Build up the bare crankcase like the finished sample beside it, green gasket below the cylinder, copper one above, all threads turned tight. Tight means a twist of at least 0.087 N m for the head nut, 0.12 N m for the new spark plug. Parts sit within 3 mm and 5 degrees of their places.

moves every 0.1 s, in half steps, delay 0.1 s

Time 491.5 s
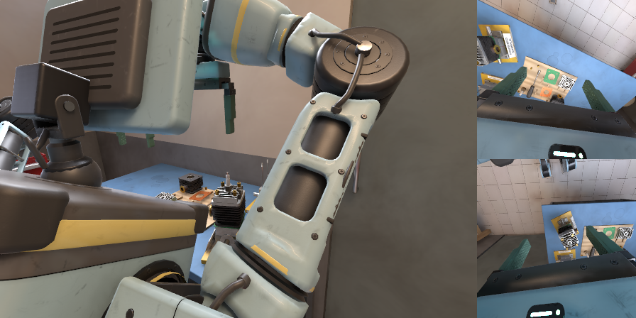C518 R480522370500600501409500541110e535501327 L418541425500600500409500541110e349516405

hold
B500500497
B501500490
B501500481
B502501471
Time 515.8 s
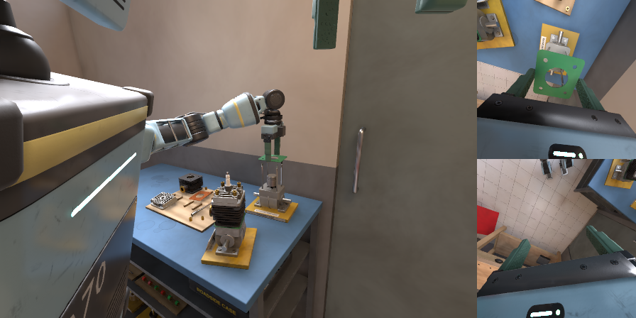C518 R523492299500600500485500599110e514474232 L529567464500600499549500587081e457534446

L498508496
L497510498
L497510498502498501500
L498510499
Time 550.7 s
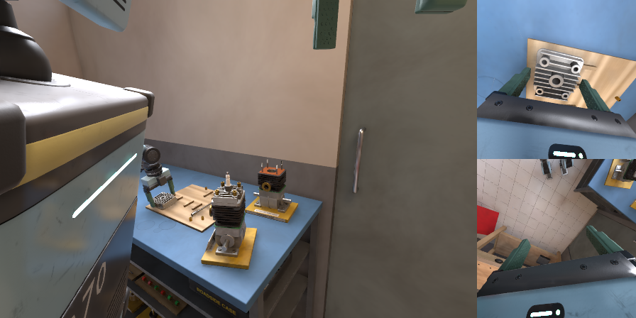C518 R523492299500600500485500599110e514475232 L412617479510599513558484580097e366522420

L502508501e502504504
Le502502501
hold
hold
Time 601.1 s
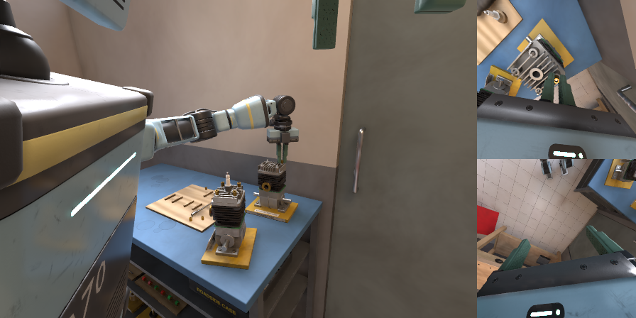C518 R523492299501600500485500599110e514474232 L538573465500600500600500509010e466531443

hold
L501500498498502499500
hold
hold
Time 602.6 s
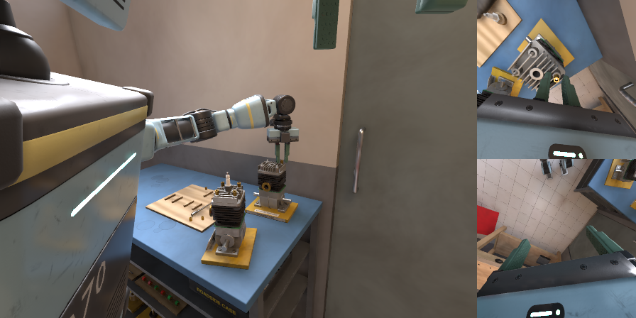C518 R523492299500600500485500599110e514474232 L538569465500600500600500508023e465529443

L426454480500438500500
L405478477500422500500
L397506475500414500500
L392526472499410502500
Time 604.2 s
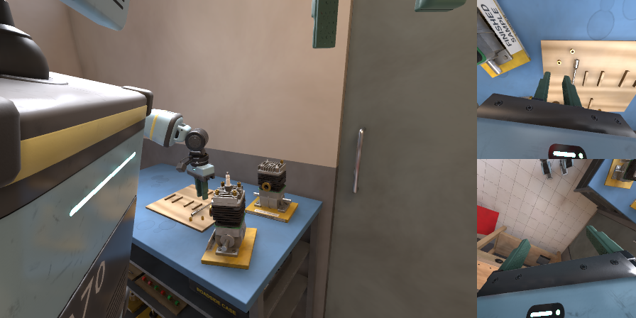C518 R523492299501600500485500599110e514475232 L461601443500600500430500571025e392512440

L500544500500498500500
L500524500
hold
hold
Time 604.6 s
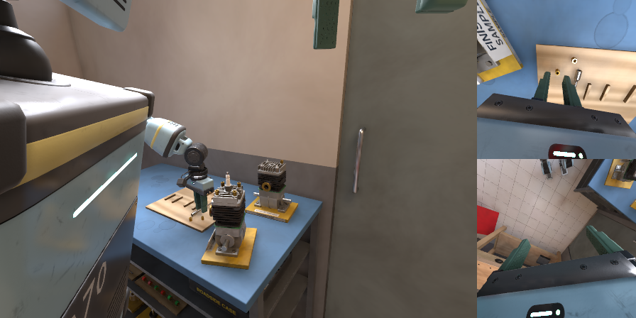C518 R523492299501600500485500599110e514475232 L460610443500600500428500570025e395514442

hold
hold
L498512503
L499526506500502500500
L500534504
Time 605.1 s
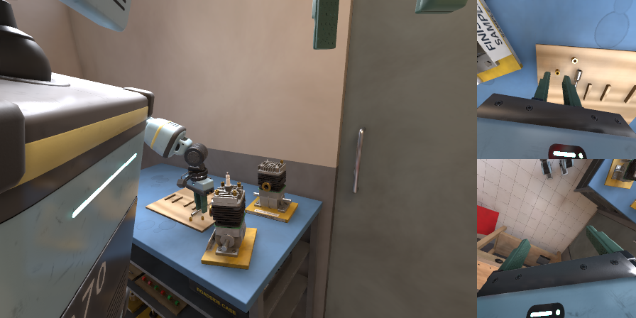C518 R523492299501600500485500599110e514475232 L460612444500600500428500570025e396514442

L501536503
L501530503
L500520500
L498510499
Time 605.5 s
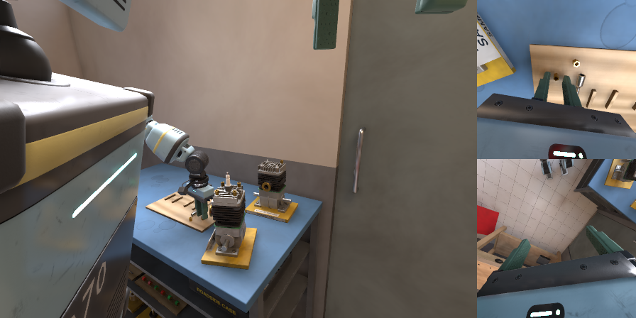C518 R523492299500600500485500599110e514475232 L460619444500600500429500570025e399516444

hold
L500500500
hold
L500500500500502500475
hold
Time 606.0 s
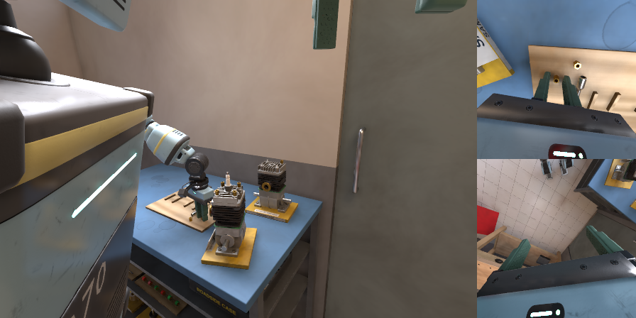C518 R523492299501600500485500599110e514475232 L460619444500600500429500571025e399516444

hold
hold
hold
hold
L500474500
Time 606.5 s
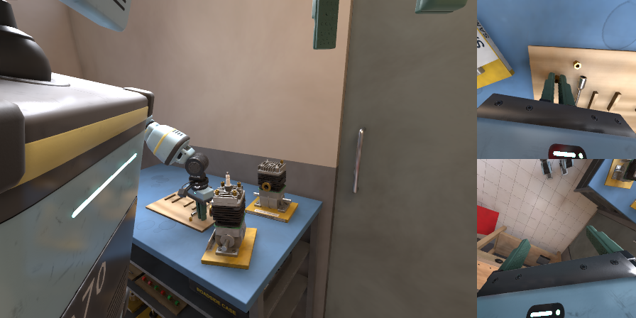C518 R523492299500600500485500599110e514475232 L460619444500600500430500571009e399516444

L502444501500498500500e469488486
L506412501500494500500e458484480
L514392504500486500500e464484479
L531386506499470502500e483492490
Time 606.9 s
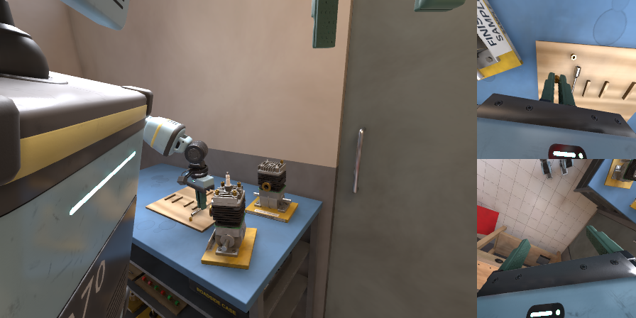C518 R523492299501600500485500599110e514475232 L461602445500600501426500567009e392512440

L550390513497452501500e509504505
L572398519500432500500e536514521
L588410523500416500500e564524533
L600422528500406500500e583532536
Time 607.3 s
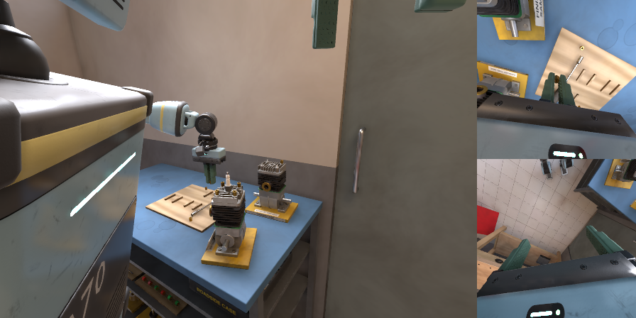C518 R523492299500600500485500599110e514475232 L475579449500600500403500525009e399515444

L607432530500398500500e600536535
L608444528502394501500
L608450528503396499500
L604456528503402499500
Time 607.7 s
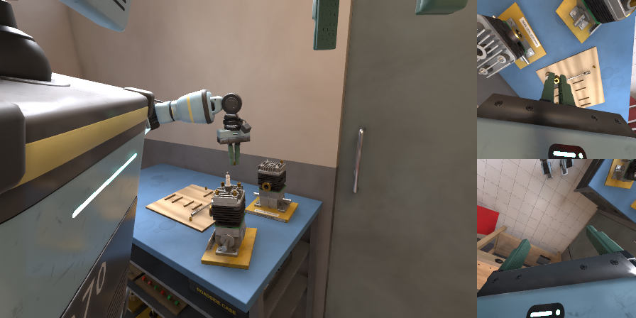C518 R523492299501600500485500599110e514475232 L498566455500600500413500450009e422524450

L594466525501408498500
L583478520503420499500e594516494
L568492519503434499500
L543512513503456499500
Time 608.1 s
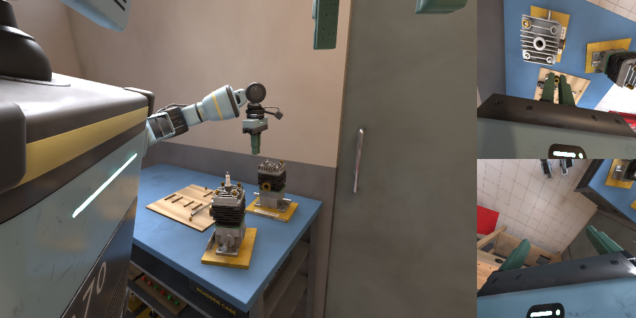C518 R523492299501600500485500599110e514475232 L516560460500600500457500410009e443528450

L521534508500478500500
L508536502
L502526501
L498512499
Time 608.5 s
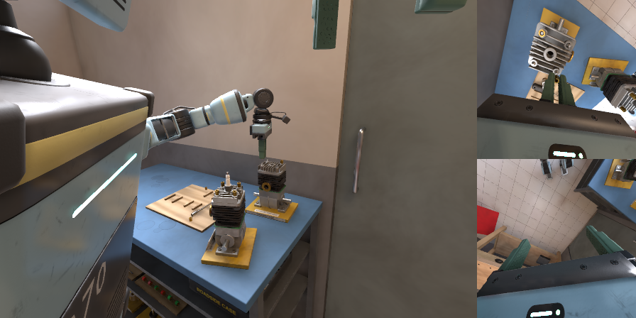C518 R523492299501600500485500599110e514475232 L519567461500600499467499406009e445530449

hold
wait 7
L500502500
L500506500
L500510500
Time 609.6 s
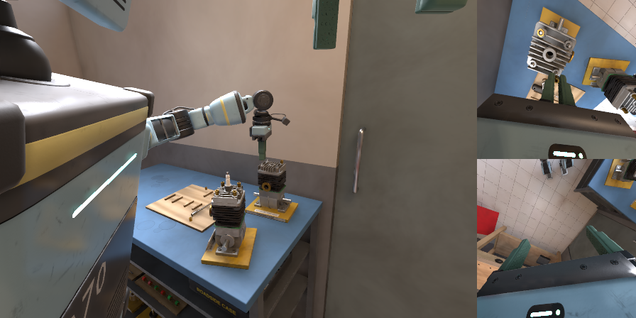C518 R523492299500600500485500599110e514475232 L519568461500600499466499406009e445530450

L500510500
L500508500
L500508500
L500508500
